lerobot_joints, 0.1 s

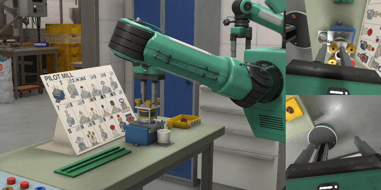R joints 123 60 -86 118 122 -110 65, 417 -284 304, -1 -1 -100, 0 -100 1, 110. L joints 133 60 -120 124 112 -86 151, 452 282 170, 0 -1 -100, 100 5 0, 36. Torso joints 577. Camera -549 1366 440, 68 -71 -17, -72 -69 0
{"right_j1.pos": 123.4, "right_j2.pos": 59.9, "right_j3.pos": -86.0, "right_j4.pos": 118.1, "right_j5.pos": 121.8, "right_j6.pos": -110.3, "right_j7.pos": 64.5, "right_grip.pos": 100, "left_j1.pos": 132.9, "left_j2.pos": 59.6, "left_j3.pos": -119.7, "left_j4.pos": 123.7, "left_j5.pos": 111.8, "left_j6.pos": -85.7, "left_j7.pos": 150.7, "left_grip.pos": 32, "t1.pos": 576.6}

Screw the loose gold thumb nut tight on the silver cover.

{"right_j1.pos": 123.2, "right_j2.pos": 60.0, "right_j3.pos": -86.0, "right_j4.pos": 118.3, "right_j5.pos": 121.7, "right_j6.pos": -110.2, "right_j7.pos": 64.5, "right_grip.pos": 100, "left_j1.pos": 133.8, "left_j2.pos": 59.3, "left_j3.pos": -121.1, "left_j4.pos": 123.8, "left_j5.pos": 112.0, "left_j6.pos": -84.9, "left_j7.pos": 161.9, "left_grip.pos": 32, "t1.pos": 578.4}
